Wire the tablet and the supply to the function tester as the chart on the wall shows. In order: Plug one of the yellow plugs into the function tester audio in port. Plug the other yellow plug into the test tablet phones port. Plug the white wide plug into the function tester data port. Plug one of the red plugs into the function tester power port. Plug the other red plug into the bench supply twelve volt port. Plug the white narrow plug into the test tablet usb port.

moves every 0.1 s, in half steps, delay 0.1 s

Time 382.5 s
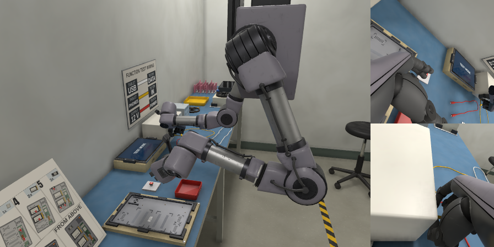C521 R479649598478597510562506578000t512539607i521554610m505545563r488543556l472540551e545599536 L481613461524523594582443493096t515512623i526395624m505394625r484394622l460398603e570593390

Rt509517490i499481485m500500499r500500499
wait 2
R494498501
R500500500500500500500t508513492i499485489
R500500500t503505498i500494497
Rt499500500i500500501
Rt499500500i500501500
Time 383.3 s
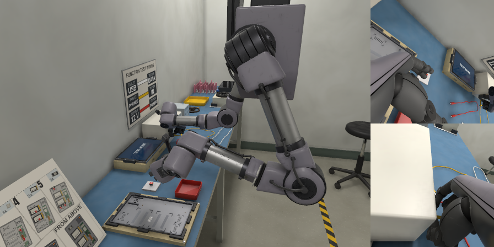C521 R479649598478597510562506578000t513538608i521554610m505545562r488543555l472540551e546599535 L481613461523523594582443493096t515512623i526395624m505394625r484394622l460398603e570593390

Rt500499500
Ri500501499
Rt500497500i500503500
Rt501492501i501507500m500499503r500499503l500499502
Rt503493500i501507500m500499506r500499505l500499504
Rt502497500i500503500m500500507r500499506l500499505
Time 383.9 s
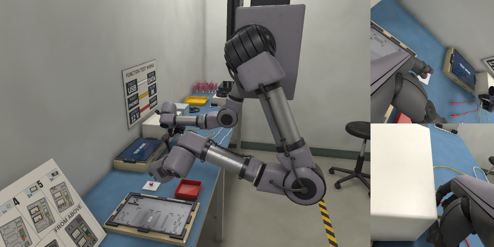C521 R479649598478597510562506578003t512534608i522559610m505544563r488542556l472539552e546599536 L481613461523523594582443493096t515512623i526395624m505394625r484394622l460398603e570593390

Rt502500500m500500506r500499506l500499505
Rm500500505r500499505l500499504
R502498499m500500504
R505484497r500499502
R515470494t500498500i500501500
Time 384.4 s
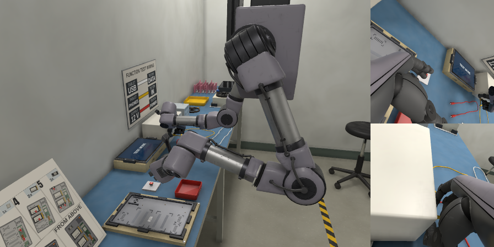C521 R479649598478597510562506578007t515531608i522562610m505544573r489541565l473538559e546599535 L481613461523523594582443493096t515512623i526395624m505394625r484394622l460398603e570593390

R536464487501496502500t500494500i500505500
R559468478502490504500t500491500i501508500
R569476472500488504500t500490501i501510500
R569480472500490504500t500490500i501511500
R556484477502492504500t500493500
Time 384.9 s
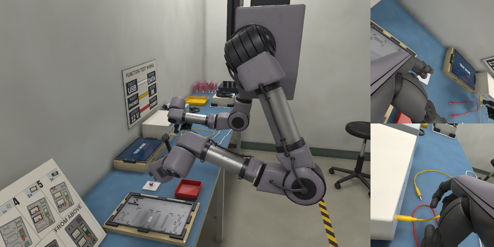C521 R490641594475596510557507582020t515522609i523571610m505544574r489540566l473538559e560602532 L481613461524523594582443493096t515512623i526395624m505394625r484394622l460398603e570593390

R543488482502492504500
R529492487
R519496492498498501500
hold
R503500501500500500500
